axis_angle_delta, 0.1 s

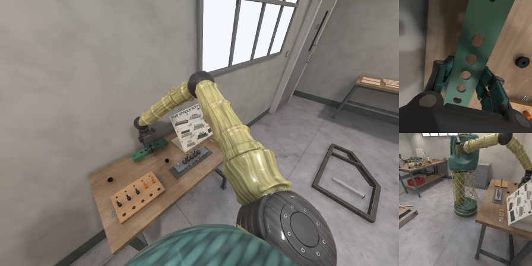R 868 -232 885, 0 0 -100, -100 0 0, 56. Base. Camera 116 -57 1608, 57 -51 -64, -66 -75 0

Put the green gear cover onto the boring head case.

position: -3.6 -0.8 4.5; rotation: 0.84 0.50 -0.21 0.2; gripper: 4.6
base: 0.0 0.0 0.0
